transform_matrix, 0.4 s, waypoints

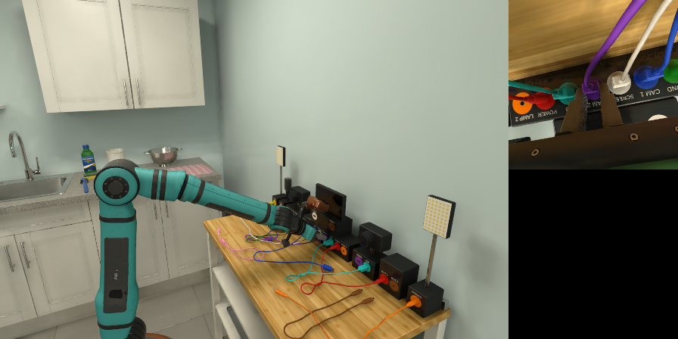R 782 -278 910, 82 -20 -53, 24 97 0, 18. Camera -49 -910 1482, 60 76 -27, 78 -62 -3
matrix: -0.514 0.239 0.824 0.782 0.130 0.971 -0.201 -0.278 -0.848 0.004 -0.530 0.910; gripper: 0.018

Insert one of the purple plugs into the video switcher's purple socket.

matrix: -0.520 0.234 0.822 0.780 0.120 0.972 -0.201 -0.277 -0.846 -0.006 -0.533 0.912; gripper: 0.033
